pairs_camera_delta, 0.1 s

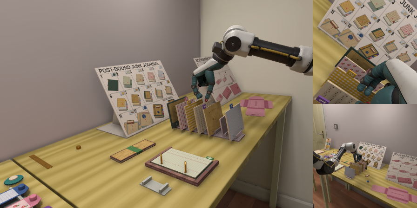R 173 -33 786, 5 97 25, -79 -11 61, 15, tips 15 32 124, 24 62 125, 6 62 125, -10 40 66, -21 39 59. Base. Camera 1092, -5 -97 -25

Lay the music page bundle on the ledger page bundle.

position x=+1 y=+10 z=+2 rotation rx=-0.2 ry=-0.1 rz=+0.4 grip=-1 thumb thumb_x=+0 thumb_y=+0 thumb_z=+0 index index_x=+0 index_y=+0 index_z=+0 middle middle_x=-1 middle_y=+1 middle_z=+0 ring ring_x=+0 ring_y=+0 ring_z=+0 little little_x=+0 little_y=+0 little_z=+0 | base forward=+0 left=+0 turn_left=+0.0
